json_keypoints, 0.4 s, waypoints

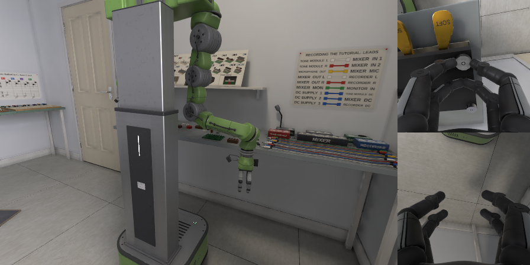R 36 -434 661, 0 0 -100, 98 22 0, 60, tips 18 -38 147, 18 38 147, -18 38 147, -18 -38 147. L 368 650 864, 7 -2 -100, 18 98 0, 18, tips 19 16 145, 18 -18 146, -18 -5 141, -18 5 141. Base. Camera -764 -576 1107, 87 42 -24, 44 -90 2
{"right": {"points": [35.7, -433.7, 780.6, -3.2, -442.5, 660.6, 74.9, -425.2, 660.7], "thumb": [18.4, -38.1, 146.6], "index": [18.4, 37.9, 146.8], "middle": [-18.4, 37.9, 146.8], "ring": [-18.4, -37.9, 146.8]}, "left": {"points": [358.9, 652.0, 984.1, 371.3, 668.9, 864.4, 364.4, 631.4, 864.5], "thumb": [19.0, 16.1, 145.1], "index": [18.4, -18.1, 145.9], "middle": [-18.4, -4.8, 141.0], "ring": [-18.4, 4.9, 141.3]}, "base": [0.0, 0.0, 0.000]}

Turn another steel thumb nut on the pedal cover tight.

{"right": {"points": [35.7, -434.1, 780.3, -3.2, -442.7, 660.2, 75.0, -425.4, 660.4], "thumb": [18.4, -38.6, 146.6], "index": [18.4, 38.2, 146.8], "middle": [-18.4, 38.2, 146.8], "ring": [-18.4, -38.2, 146.8]}, "left": {"points": [358.8, 649.1, 985.9, 372.2, 654.8, 866.2, 360.8, 634.0, 866.3], "thumb": [18.5, -11.6, 130.3], "index": [18.4, 22.7, 121.8], "middle": [-18.4, 21.0, 124.1], "ring": [-18.4, -20.8, 124.0]}, "base": [-0.1, 0.2, 0.000]}
